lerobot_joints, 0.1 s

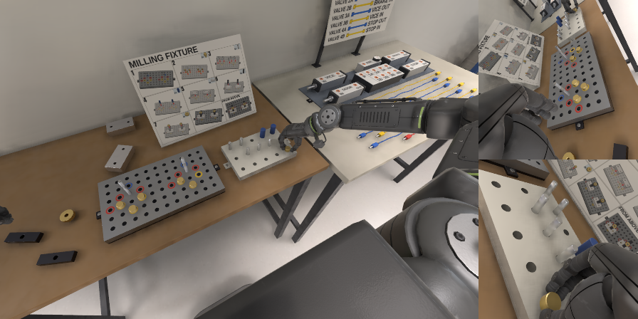R joints 90 81 -121 96 110 -25 -35, 466 -403 35, 0 0 -100, 84 54 0, 16, tips 12 25 105, 20 53 106, 6 54 106, -8 34 55, -18 33 50. L joints 104 87 -103 109 118 -64 -49, 429 337 210, 0 0 -100, -42 91 0, 81, tips 13 10 103, 18 -89 104, 3 -90 105, -11 -90 102, -24 -88 86. Torso joints 770. Base. Camera 119 -34 583, 55 -28 -79, -45 -89 0
{"right_j1.pos": 89.8, "right_j2.pos": 80.9, "right_j3.pos": -121.1, "right_j4.pos": 96.3, "right_j5.pos": 110.0, "right_j6.pos": -24.9, "right_j7.pos": -34.9, "right_grip.pos": 20, "right_thumb_x.pos": 12.4, "right_thumb_y.pos": 25.2, "right_thumb_z.pos": 104.5, "right_index_x.pos": 19.7, "right_index_y.pos": 53.5, "right_index_z.pos": 105.8, "right_middle_x.pos": 5.7, "right_middle_y.pos": 53.8, "right_middle_z.pos": 105.7, "right_ring_x.pos": -8.4, "right_ring_y.pos": 34.1, "right_ring_z.pos": 55.3, "right_little_x.pos": -18.3, "right_little_y.pos": 33.0, "right_little_z.pos": 49.8, "left_j1.pos": 104.2, "left_j2.pos": 86.6, "left_j3.pos": -103.4, "left_j4.pos": 109.4, "left_j5.pos": 117.7, "left_j6.pos": -63.8, "left_j7.pos": -48.8, "left_grip.pos": 100, "left_thumb_x.pos": 12.7, "left_thumb_y.pos": 10.3, "left_thumb_z.pos": 103.3, "left_index_x.pos": 17.7, "left_index_y.pos": -89.0, "left_index_z.pos": 104.3, "left_middle_x.pos": 3.3, "left_middle_y.pos": -89.5, "left_middle_z.pos": 105.2, "left_ring_x.pos": -10.5, "left_ring_y.pos": -90.1, "left_ring_z.pos": 102.1, "left_little_x.pos": -23.6, "left_little_y.pos": -87.9, "left_little_z.pos": 85.7, "t1.pos": 769.9, "forward.pos": 0.0, "left.pos": 0.0, "turn_left.pos": 0.0}

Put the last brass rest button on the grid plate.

{"right_j1.pos": 89.8, "right_j2.pos": 80.9, "right_j3.pos": -121.1, "right_j4.pos": 96.3, "right_j5.pos": 110.0, "right_j6.pos": -24.9, "right_j7.pos": -34.8, "right_grip.pos": 1, "right_thumb_x.pos": 13.4, "right_thumb_y.pos": 30.2, "right_thumb_z.pos": 102.5, "right_index_x.pos": 19.7, "right_index_y.pos": 50.5, "right_index_z.pos": 103.8, "right_middle_x.pos": 4.7, "right_middle_y.pos": 49.8, "right_middle_z.pos": 103.7, "right_ring_x.pos": -8.4, "right_ring_y.pos": 34.1, "right_ring_z.pos": 54.8, "right_little_x.pos": -18.1, "right_little_y.pos": 33.1, "right_little_z.pos": 49.7, "left_j1.pos": 104.2, "left_j2.pos": 86.6, "left_j3.pos": -103.4, "left_j4.pos": 109.4, "left_j5.pos": 117.7, "left_j6.pos": -63.8, "left_j7.pos": -48.8, "left_grip.pos": 100, "left_thumb_x.pos": 12.6, "left_thumb_y.pos": 10.3, "left_thumb_z.pos": 103.3, "left_index_x.pos": 17.8, "left_index_y.pos": -89.0, "left_index_z.pos": 104.3, "left_middle_x.pos": 3.3, "left_middle_y.pos": -89.5, "left_middle_z.pos": 105.2, "left_ring_x.pos": -10.6, "left_ring_y.pos": -90.1, "left_ring_z.pos": 102.1, "left_little_x.pos": -23.6, "left_little_y.pos": -87.9, "left_little_z.pos": 85.7, "t1.pos": 769.9, "forward.pos": 0.0, "left.pos": -0.2, "turn_left.pos": 0.0}
